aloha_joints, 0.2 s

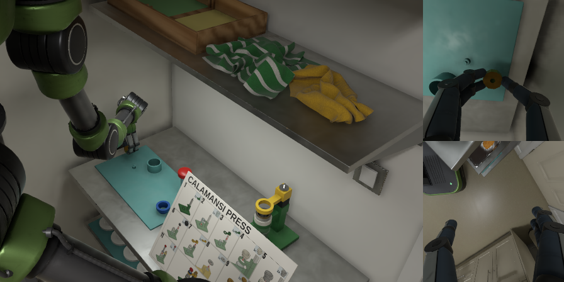R joints 0 39 36 0 -115 0, 600 -219 114, 0 0 -100, 100 0 0, 126, tips 0 -75 146, 12 74 147, -12 74 147. L joints 78 18 63 -35 -56 -119, 145 751 63, 0 1 -100, -58 82 0, 24, tips 0 21 145, 12 -21 147, -12 -19 146. Torso joints 835. Base. Camera 330 -596 1088, 8 80 -59, 100 -7 4
[1.355, 0.306, 1.101, -0.607, -0.977, -2.073, 0.19, 0.000, 0.021, 0.145, 0.012, -0.021, 0.147, -0.012, -0.019, 0.146, -0.001, 0.687, 0.630, 0.000, -2.015, 0.001, 1.00, 0.000, -0.075, 0.146, 0.012, 0.074, 0.147, -0.012, 0.074, 0.147, 0.835, 0.000, 0.000, 0.000]

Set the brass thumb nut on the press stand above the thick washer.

[1.241, 0.251, 1.242, -0.613, -1.103, -2.040, 0.07, 0.000, 0.006, 0.140, 0.012, -0.007, 0.142, -0.012, -0.009, 0.142, 0.000, 0.689, 0.627, 0.000, -2.014, 0.001, 1.00, 0.000, -0.075, 0.146, 0.012, 0.074, 0.147, -0.012, 0.074, 0.147, 0.835, 0.000, 0.000, 0.000]
